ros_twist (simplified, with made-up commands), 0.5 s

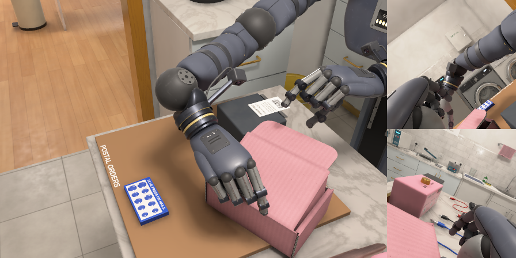R 701 35 106, -11 45 -89, 38 84 38, 23, tips 15 22 124, 15 76 125, 6 43 74, -10 40 66, -21 39 59. L 523 -1 171, 59 -37 -72, -61 38 -70, 43, tips 15 -7 125, 15 -87 125, 6 -43 74, -10 -40 66, -21 -39 59. Base. Camera 1041 252 574, -54 -56 -63, -71 71 -2

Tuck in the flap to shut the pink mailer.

right_twist: {linear: {x: 0.001, y: -0.002, z: -0.001}, angular: {x: 0.00, y: 0.00, z: 0.00}}
right_gripper: {position: 0.037}
right_thumb: {thumb_x: 0.001, thumb_y: -0.009, thumb_z: 0.000}
right_index: {index_x: 0.000, index_y: 0.000, index_z: 0.000}
right_middle: {middle_x: 0.000, middle_y: 0.000, middle_z: 0.000}
right_ring: {ring_x: 0.000, ring_y: 0.000, ring_z: 0.000}
right_little: {little_x: 0.000, little_y: 0.000, little_z: 0.000}
left_twist: {linear: {x: 0.002, y: 0.001, z: -0.001}, angular: {x: 0.00, y: 0.00, z: 0.00}}
left_gripper: {position: 0.042}
left_thumb: {thumb_x: 0.000, thumb_y: 0.000, thumb_z: 0.000}
left_index: {index_x: 0.000, index_y: 0.000, index_z: 0.000}
left_middle: {middle_x: 0.000, middle_y: 0.000, middle_z: 0.000}
left_ring: {ring_x: 0.000, ring_y: 0.000, ring_z: 0.000}
left_little: {little_x: 0.000, little_y: 0.000, little_z: 0.000}
cmd_vel: {linear: {x: 0.000, y: 0.000}, angular: {z: 0.002}}
